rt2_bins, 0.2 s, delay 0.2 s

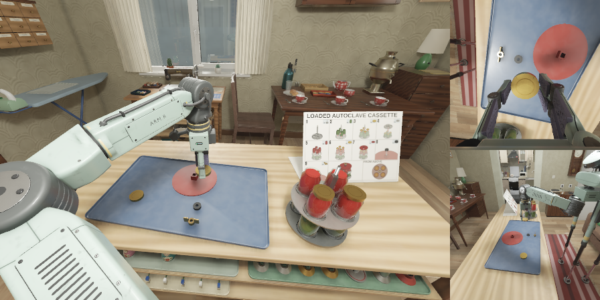R 691 114 175, 0 1 -100, 99 17 0, 51. Base. Camera 244 6 558, 82 6 -57, 7 -100 0

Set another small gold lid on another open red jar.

0 127 86 136 128 128 128 166 128 128 128
